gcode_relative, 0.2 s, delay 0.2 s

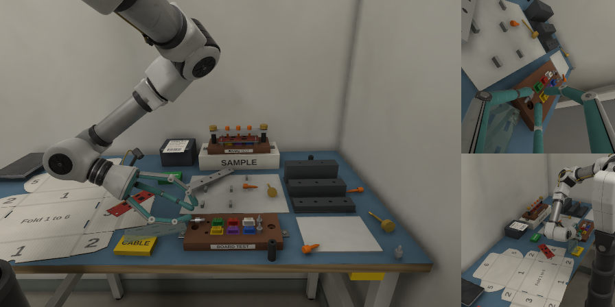R 285 -271 62, 9 -86 -50, -85 -33 41, 25, tips 0 -19 200, 16 9 199, -16 10 199. Base. Camera -218 -435 435, 91 11 -41, 10 -99 -4

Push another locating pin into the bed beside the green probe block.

G91 G1 X-0.2 Y0.3 Z-0.5 A-0.2 B0.4 C0.5 S25.0
